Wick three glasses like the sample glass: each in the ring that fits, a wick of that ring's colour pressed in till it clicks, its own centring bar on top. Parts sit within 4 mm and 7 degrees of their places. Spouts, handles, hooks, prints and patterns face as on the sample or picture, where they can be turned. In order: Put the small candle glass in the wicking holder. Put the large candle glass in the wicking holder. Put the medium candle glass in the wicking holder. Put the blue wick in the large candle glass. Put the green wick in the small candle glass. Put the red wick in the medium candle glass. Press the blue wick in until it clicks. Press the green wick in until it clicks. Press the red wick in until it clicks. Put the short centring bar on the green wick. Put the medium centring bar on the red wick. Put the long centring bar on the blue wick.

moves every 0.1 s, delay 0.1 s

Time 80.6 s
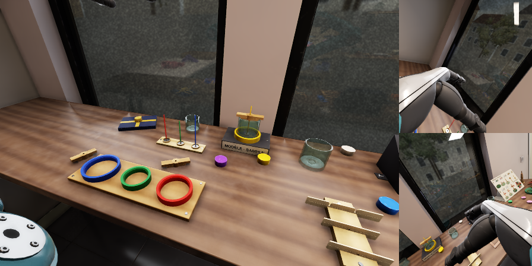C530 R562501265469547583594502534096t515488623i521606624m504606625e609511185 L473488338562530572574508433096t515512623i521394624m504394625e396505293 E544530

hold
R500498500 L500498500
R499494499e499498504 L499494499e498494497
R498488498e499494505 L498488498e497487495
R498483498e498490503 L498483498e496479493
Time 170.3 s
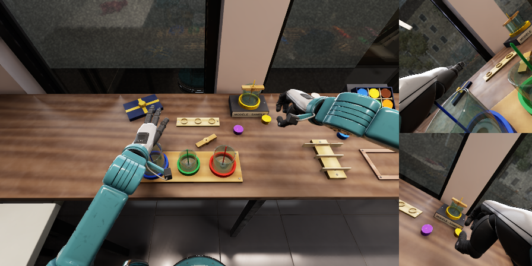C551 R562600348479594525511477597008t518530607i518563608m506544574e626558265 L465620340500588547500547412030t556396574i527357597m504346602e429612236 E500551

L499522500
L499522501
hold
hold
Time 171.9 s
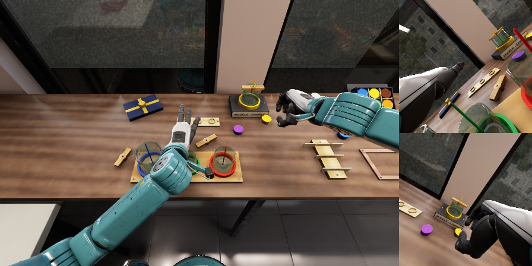C551 R562600348479595525511477597008t518530607i518563608m506544574e626558265 L491620339499588547501547412030t556396574i527357597m504346602e434609252 E500551

hold
hold
hold
hold
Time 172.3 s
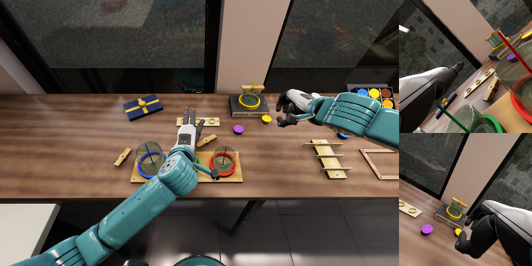C551 R562600348479595525511477597008t518530607i518563608m506544574e626558265 L494621339500588547501547412030t556396574i527357597m504346602e436609253 E500551

L499508500
L499516500
L499517499
L500514499
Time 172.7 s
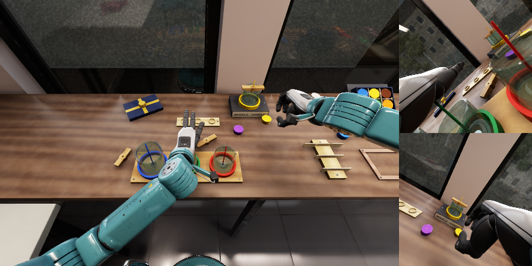C551 R562600348479595525511477597008t518530607i518563608m506544574e626558265 L493625339500588547501547412030t556396574i527357597m504346602e436609252 E500551

L500512500
L500515500
L499518500
L499521500501500501500
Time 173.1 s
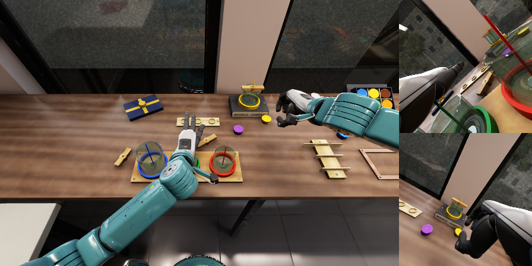C551 R562600348479594525511477597008t518530607i518563608m506544574e626558266 L494628340501589546501546411030t556396574i527357597m504346602e436610251 E500551

L498521500
L498521501
hold
hold
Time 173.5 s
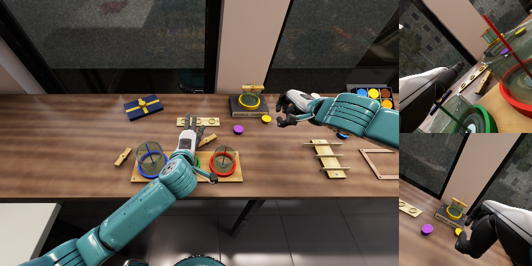C551 R562600348479594525511477597008t518530607i518563608m506544574e626559266 L494628339502590543500544410030t556396574i527357597m504346602e436609252 E500551

L497507502
L497494502e498500499
L501480503e501499503
L508470501e509498507
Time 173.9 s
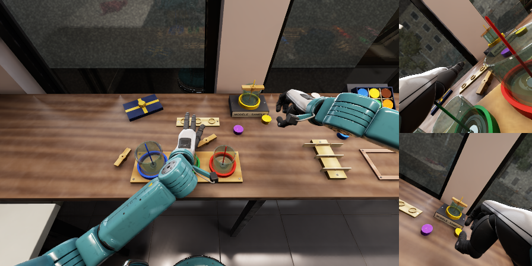C551 R562601348479595525511477597008t518530607i518563608m506544574e626558265 L493626339500590544500544410030t556396574i527357597m504346602e436609251 E500551

L524473500e523497509
L539483500e535496510
L548492500e536492516
R500501500 L549498500e529487524
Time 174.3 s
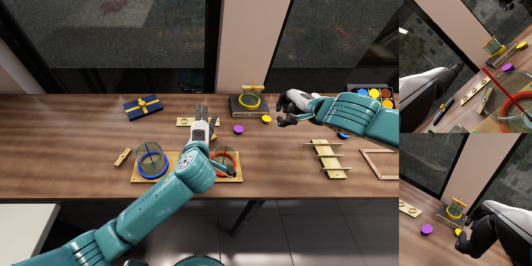C551 R562600348479595525511477597008t518530607i518563608m506544574e626558265 L506617339500588547501547412030t556396574i527357597m504346602e445608255 E500551

L539502500e520486524
L527506500e513489518
L514505500e506494510
hold
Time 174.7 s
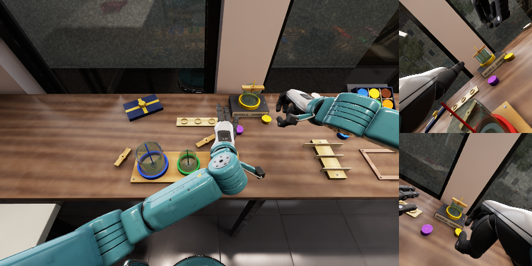C551 R562600348479595525511477597008t518530607i518563608m506544574e626558265 L521618339499588547501547412030t556396574i527357597m504346602e455603264 E500551

hold
L500500500
hold
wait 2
L500508500e496499503
